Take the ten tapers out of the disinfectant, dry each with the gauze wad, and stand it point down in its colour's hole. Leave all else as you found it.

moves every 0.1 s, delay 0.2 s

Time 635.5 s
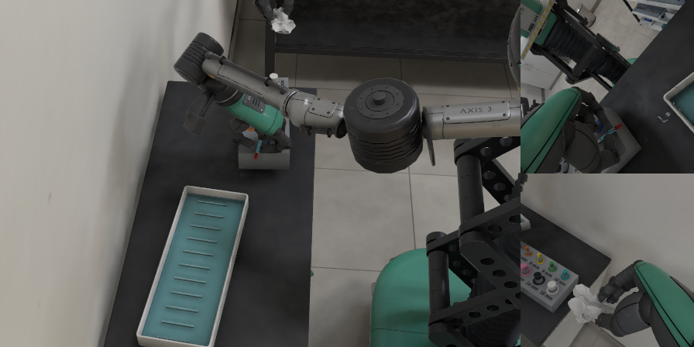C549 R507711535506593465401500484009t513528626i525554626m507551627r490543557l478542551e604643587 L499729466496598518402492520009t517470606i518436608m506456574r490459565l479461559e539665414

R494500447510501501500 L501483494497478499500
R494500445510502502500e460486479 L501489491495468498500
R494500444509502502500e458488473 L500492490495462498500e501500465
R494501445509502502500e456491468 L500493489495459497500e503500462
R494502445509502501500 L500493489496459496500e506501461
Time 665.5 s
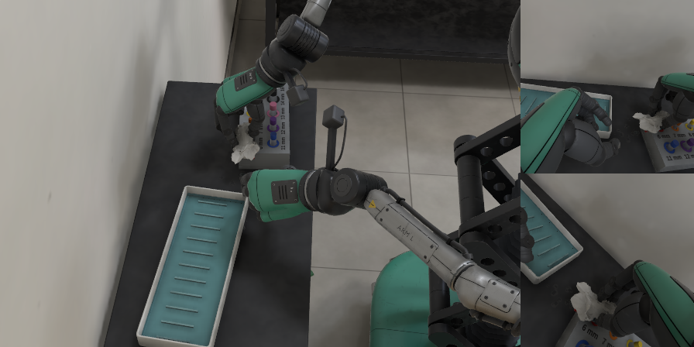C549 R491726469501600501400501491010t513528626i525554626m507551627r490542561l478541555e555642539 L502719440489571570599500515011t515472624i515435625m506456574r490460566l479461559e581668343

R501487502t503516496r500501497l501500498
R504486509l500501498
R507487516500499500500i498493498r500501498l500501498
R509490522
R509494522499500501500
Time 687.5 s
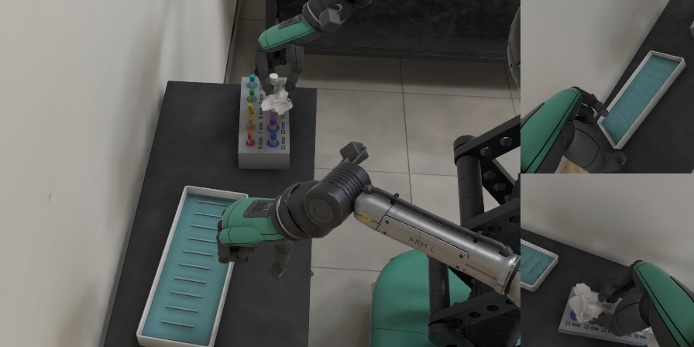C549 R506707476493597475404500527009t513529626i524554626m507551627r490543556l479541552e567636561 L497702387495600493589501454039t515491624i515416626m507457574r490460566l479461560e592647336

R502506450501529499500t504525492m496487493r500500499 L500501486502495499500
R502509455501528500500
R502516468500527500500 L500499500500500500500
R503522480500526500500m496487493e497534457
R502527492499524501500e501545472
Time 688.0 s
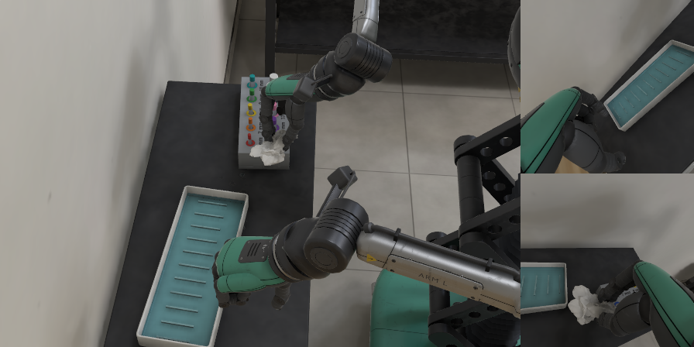C549 R507711451483597483429500571007t511530625i524552626m509551628r490543556l478541551e552640524 L497703377500600500594500465039t515491624i515416626m507457574r490460566l479461560e597648335

R502529498499521501500e504546480
R501523501499517502500t506522493m496488493e505533485
R502516500500511501500t505517496i498493498m497490495e505522489
R501507500500505501500t505514497i499495498m499491496
Rl500500501
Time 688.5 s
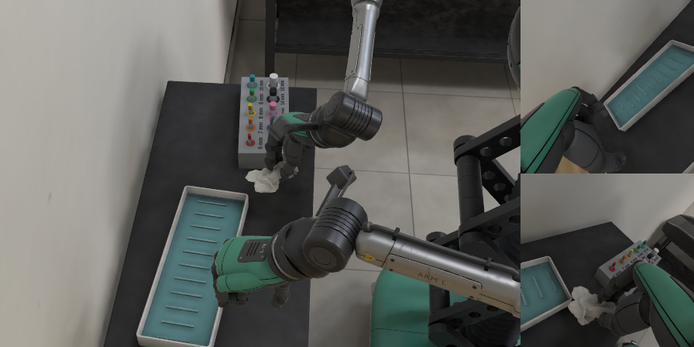C549 R507723448477597490461500592007t511530625i524553626m505551628r490543556l478541550e552659509 L496703377500600500594500465039t515491624i515416626m507457574r490460566l479461560e597648335

Rm499491495
R500500501500500500500r500500501
hold
hold
R500503501502501501500
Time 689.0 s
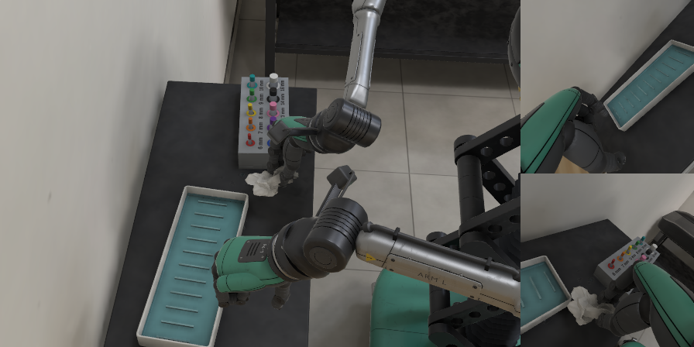C549 R507724448476597490463500593008t512528626i524551626m507551627r490543556l478541551e553662508 L496703377500600500594500465039t515491624i515416626m507457574r490460566l479461560e597648335

R501508502504501502500e502508494
R501512503506502502500e505517491
R502514503507502502500e507521491
R501514502e506517492
R501514501502500501500e505513496
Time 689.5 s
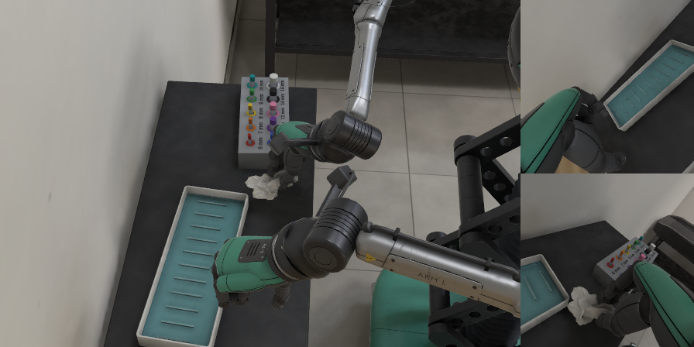C549 R507728449474596497465493594008t512528626i524551626m506551627r490543557l478541551e554665506 L496703377500600500594500465039t515491624i515416626m507457574r490460566l479461560e597648335

R500512500
R501512500
R500509500
R500507500
R500505501
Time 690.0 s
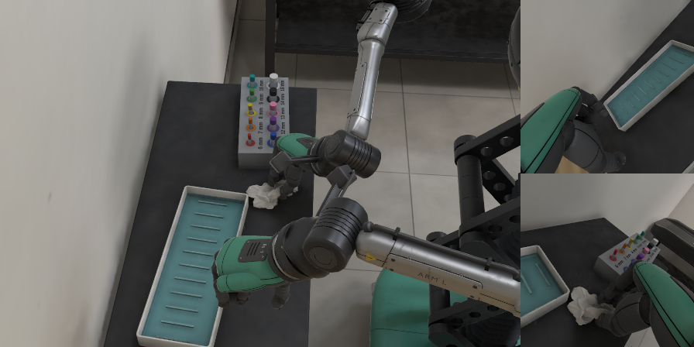C549 R508735449473596500466490593008t512528626i524551626m506551627r490543557l478541551e556671503 L496703377500600500594500465039t515491624i515416626m507457574r490460566l479461560e597648335

R500504501e502507500
Rt504518495i498495498m499491495
Rt504520495m499490495r500500499
R500501500t504522494i498494497
Rt505524493i498493497m499489494 L500500500
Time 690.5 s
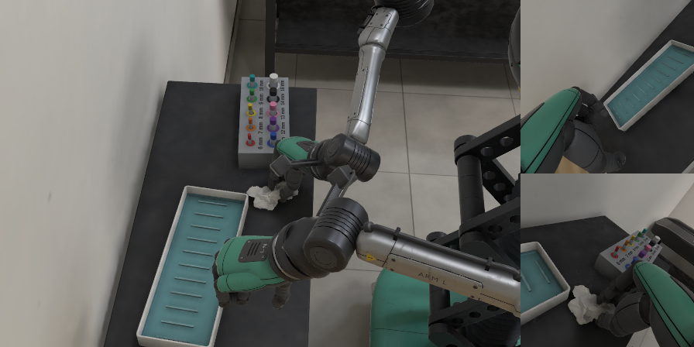C549 R508736450472596500466490593008t512528626i524551626m506550627r490543557l478541551e557673503 L497703377500600500594500465039t515491624i515416626m507457574r490460566l479461560e596648335

Rt505524493i499495498
Rt504514496i500504500m499499497r500499502l501500501
Rt503496499i501520502m500518500r500498506l501497503
Rt503484499i502530500m499526499r500498505l501498507
Rt503481499i500524498m499527498r500499507
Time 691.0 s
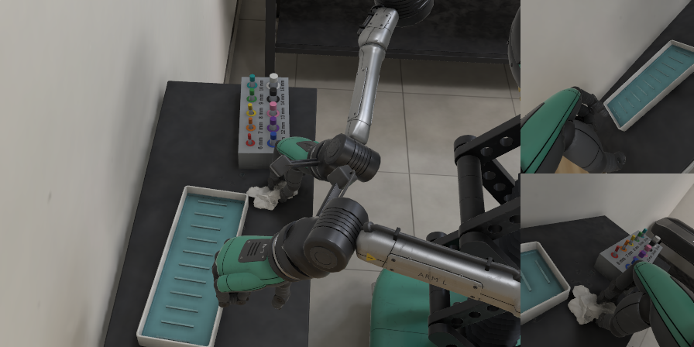C549 R508736449472596500466490593010t512528625i524554627m508553627r490542557l478541552e557673503 L497703377500600500594500465039t515491624i515416626m507457574r490460566l479461560e597648335

Rt502483498i498520495m498519498
Rt501488498i498508498m499509499r500499503l500500502
Rt500495500i499501500m499506500
Rt499502501r500500501
Rt499504501
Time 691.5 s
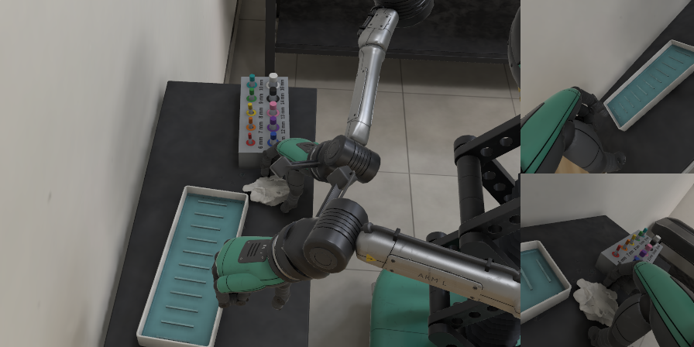C549 R508737449473596500465490593062t516506623i523586624m507582625r490540565l478539559e557674503 L497703377500600500594500465039t515491624i515416626m507457574r490460566l479461560e597648335

Rt499505500m499503500
Rt499504500
Rt499503500
Rm500502501
hold
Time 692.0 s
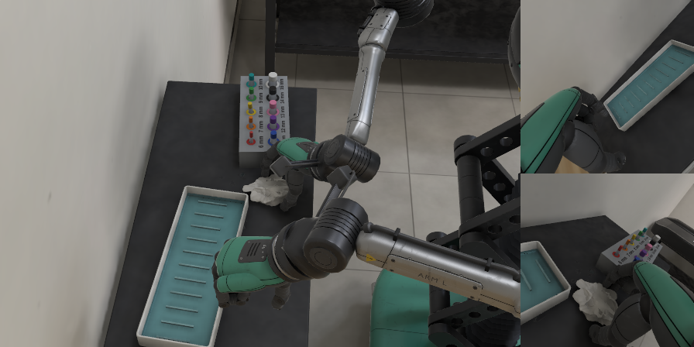C549 R508737449473596500466490593058t515510624i523583625m506584625r490540566l478539559e557674503 L497703377500600500594500465039t515491624i515416626m507457574r490460566l479461560e597648335

hold
hold
Rm501500500
Rt500501501
Rm500499500
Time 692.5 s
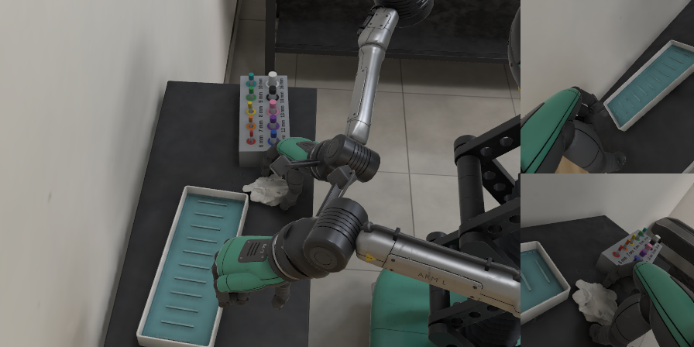C549 R508737450473596500466490593058t515511624i523583625m506585626r490540566l478539559e557674503 L497703377500600500594500465039t515491624i515416626m507457574r490460566l479461560e597648335

Rm500498499
R500499500t500499500
R500498500
R500496499
R500494499
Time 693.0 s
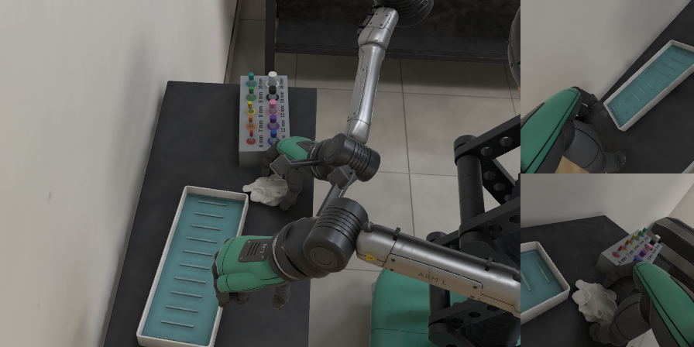C549 R508736450473596500466490593057t515511625i523583625m506583625r490540566l478539559e557673503 L497703377500600500594500465039t515491624i515416626m507457574r490460566l479461560e597648335

R500493499
R500492500
R500489500
R500484499
R500480498
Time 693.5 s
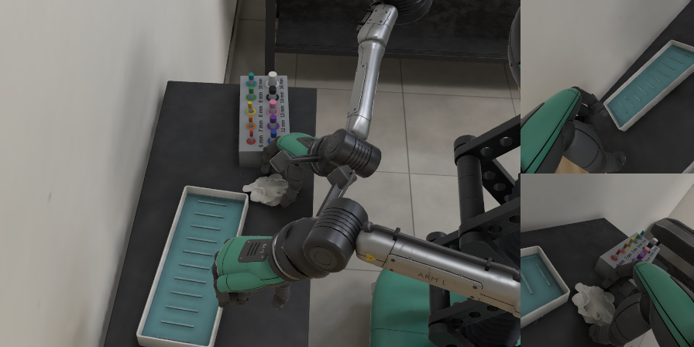C549 R508733449473596500466490593058t515510625i523583625m506583625r490540566l478539559e557672503 L497703377500600500594500465039t515491624i515416626m507457574r490460566l479461560e597648335

R500478498
R501481498
R501485499
R500491499
hold
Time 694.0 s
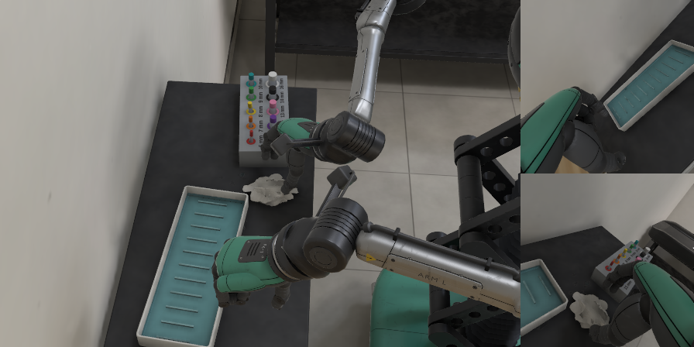C549 R508724448473596500465490593058t515510625i523583625m506583625r490540566l478539559e555668504 L497703377500600500594500465039t515491624i515416626m507457574r490460566l479461560e597648335

hold
hold
R501494500
R503487500
R504476501
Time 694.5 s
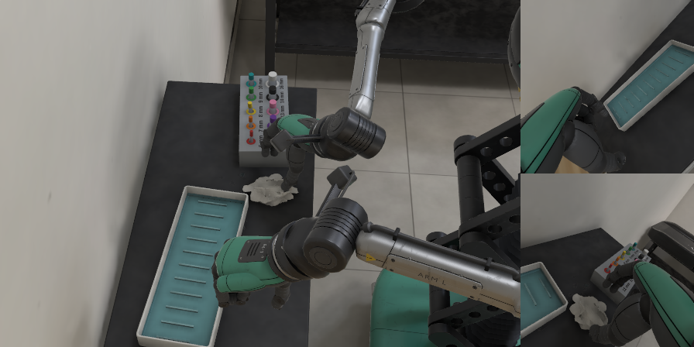C549 R508722448473596500465490593058t515510625i523583625m506583625r490540566l478539559e555667504 L497703377500600500594500465039t515491624i515416626m507457574r490460566l479461560e597648335

R505469504500498500500e493475509
R506466512500492499500e491469524
R506466523500485498500e493471542
R506468535500477496500e497463558
R506470543501471495500e505449569
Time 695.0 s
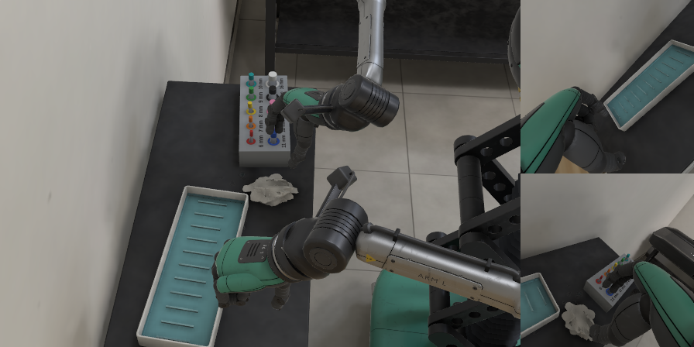C549 R510709451473596498458490590058t515510625i523583625m506583625r490540566l478539559e552658509 L497703377500600500594500465039t515491624i515416626m507457574r490460566l479461560e597648335

R507474547502468494500e515455575
R508476548502467494500
R509483549503466494500
R510489550503465495500e545499574
R511496550504465495500e552505568
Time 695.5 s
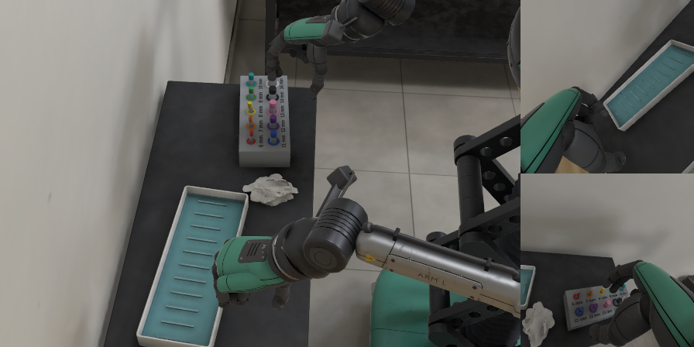C549 R514695473486598489417495556058t515510625i523583625m506583625r490540566l478539559e557639544 L497703377500600500594500465039t515491624i515416626m507457574r490460566l479461560e597648335

R511499548505467496500e555506558
R508499538504474498500
R505500525503482499500
R502500512502491499500
hold
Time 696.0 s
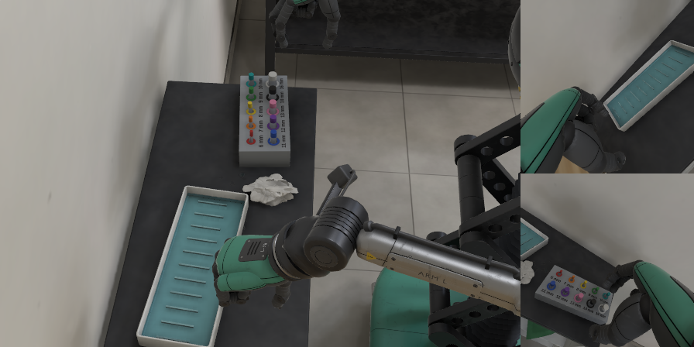C549 R520693496498600490400499505058t515510625i523583625m507583625r490540566l478539559e581640575 L497703377500600500594500465039t515491624i515416626m507457574r490460566l479461560e597648335

hold
hold
hold
hold
hold
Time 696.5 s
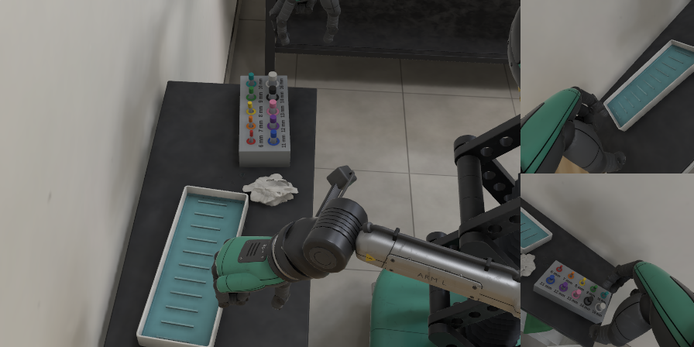C549 R520693498500600492400500500058t515510625i523583625m507583625r490540566l478539559e585640578 L496703377500600500594500465039t515491624i515416626m507457574r490460566l479461560e597648335

hold
hold
hold
hold
hold
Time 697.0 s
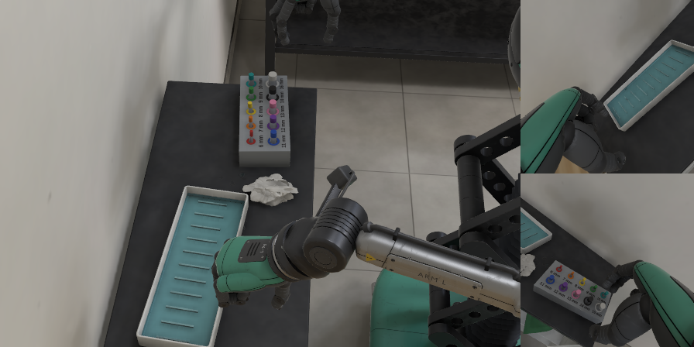C549 R520693498500600492400500500058t515510625i523583625m507583625r490540566l478539559e585640578 L496703377500600500594500465039t515491624i515416626m507457574r490460566l479461560e597648335

hold
hold
hold
hold
hold
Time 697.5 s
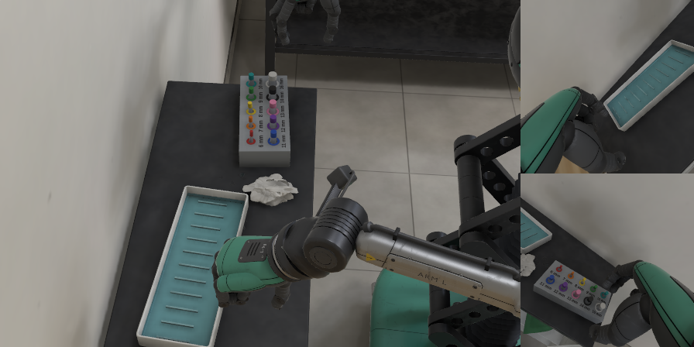C549 R520693498500600492400500500058t515510625i523583625m507583625r490540566l478539559e585640578 L497703377500600500594500465039t515491624i515416626m507457574r490460566l479461560e597648335

done
